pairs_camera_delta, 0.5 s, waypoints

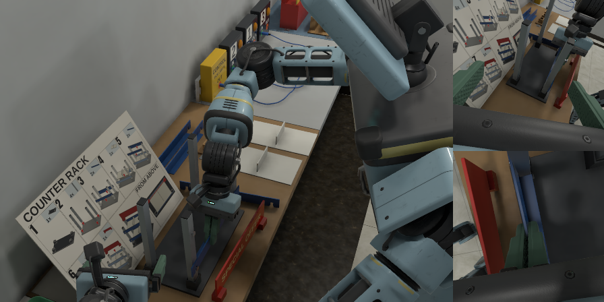R -38 208 1183, -11 92 37, -93 -23 30, 3. L -178 201 911, 7 -25 97, 100 5 -6, 110. Base. Camera 986, -1 -78 -62

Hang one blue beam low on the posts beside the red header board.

R: position x=+0 y=+4 z=+3 rotation rx=+0.4 ry=-0.1 rz=+0.0 grip=-3 | L: position x=+0 y=+0 z=+0 | base forward=+0 left=+0 turn_left=+0.0
